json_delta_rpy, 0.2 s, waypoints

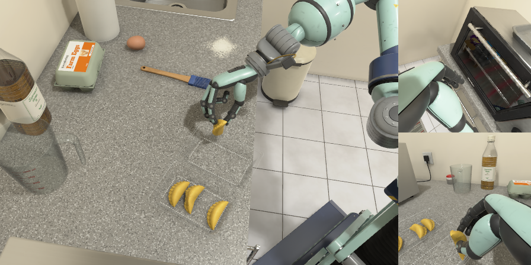R 325 -488 997, 47 40 -79, 76 -63 14, 14, tips 15 34 123, 24 61 125, 7 65 124, -10 41 61. L 568 96 1123, 0 -82 -58, -88 -27 39, 96, tips 15 12 123, 21 -106 124, 4 -106 125, -13 -107 122. Camera 672 -156 1613, -37 -44 -82, -80 59 5

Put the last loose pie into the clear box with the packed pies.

{"right": {"position": {"x": 36.1, "y": 27.6, "z": 2.4}, "rotation": {"roll": -1.0, "pitch": -1.2, "yaw": 0.6}, "grip": 0.14, "thumb": {"thumb_x": 0.2, "thumb_y": 1.0, "thumb_z": -0.3}, "index": {"index_x": -0.2, "index_y": -0.6, "index_z": -0.3}, "middle": {"middle_x": 0.0, "middle_y": 0.6, "middle_z": 0.0}, "ring": {"ring_x": 0.0, "ring_y": 0.0, "ring_z": 0.3}}, "left": {"position": {"x": -0.4, "y": -0.2, "z": 0.1}, "rotation": {"roll": -0.1, "pitch": -0.1, "yaw": 0.0}}}
